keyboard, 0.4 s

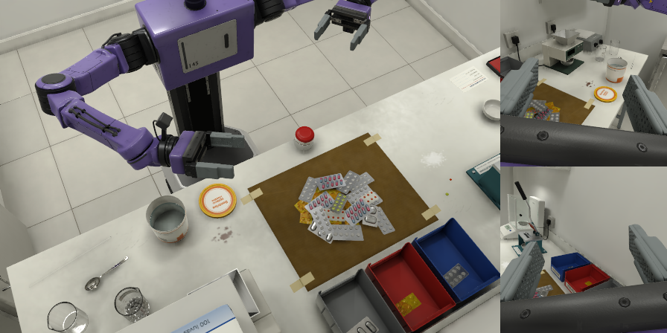R -33 748 465, 98 -12 -16, -20 -35 -92, 94. L 229 807 871, -52 7 -85, -84 14 52, 94. Camera 1181, 0 86 51, 100 0 0

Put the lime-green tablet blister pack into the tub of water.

R> d138 f115 w2 i4 e9 j10
